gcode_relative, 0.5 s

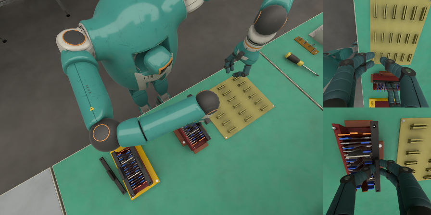R 423 41 86, -1 11 -99, 0 99 11, 3, tips 0 -10 144, 12 10 146, -12 10 146. L 345 262 188, 1 0 -100, 100 -2 1, 11, tips 0 15 145, 12 -14 146, -12 -14 147. Base. Camera 500 -175 713, -32 17 -93, 53 85 -3

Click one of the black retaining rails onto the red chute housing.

T1 G91 G1 X0.0 Y0.0 Z0.0 A0.0 B0.0 C0.0 S14.4
T1 M100 (thumb) 0.0 -28.1 12.5
T1 M100 (index) 0.0 25.4 9.2
T1 M100 (middle) 0.0 24.9 9.2
T2 G91 G1 X0.0 Y0.0 Z0.0 A0.0 B0.0 C0.0 S11.4
